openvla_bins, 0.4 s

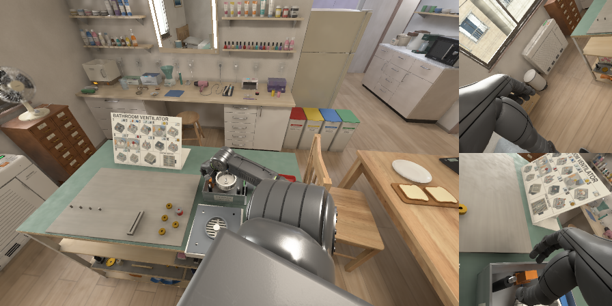R -94 112 788, 1 75 67, -70 -47 54, 44, tips 13 9 104, 19 65 105, 6 66 105, -8 34 55, -18 33 50. L -487 448 4, 0 74 67, 89 31 -35, 81, tips 13 10 103, 18 -89 104, 3 -90 105, -11 -90 102, -24 -88 86. Base. Head -62 42. Camera 757, 0 -74 -67

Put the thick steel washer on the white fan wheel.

72 168 111 129 113 115 111 128 130 128 128 126 128 128 125 128 128 128 128 128 128 128 128 128 128 128 128 128 255 128 128 128 128 128 128 128 128 128 128 128 128 128 128 128 128 128 128 128 128
